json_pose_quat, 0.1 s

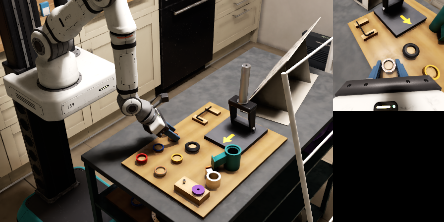R 490 150 36, 34 58 -74, 86 -50 0, 39. Base. Camera 1266 -724 969, -55 60 -58, 74 67 -2
{"arm": {"position": [0.490, 0.150, 0.036], "rotation": [0.177, -0.810, -0.466, -0.310], "gripper": 0.039}, "base": [0.000, 0.000, 0.000]}

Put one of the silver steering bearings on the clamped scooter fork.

{"arm": {"position": [0.490, 0.151, 0.042], "rotation": [0.177, -0.810, -0.466, -0.309], "gripper": 0.029}}
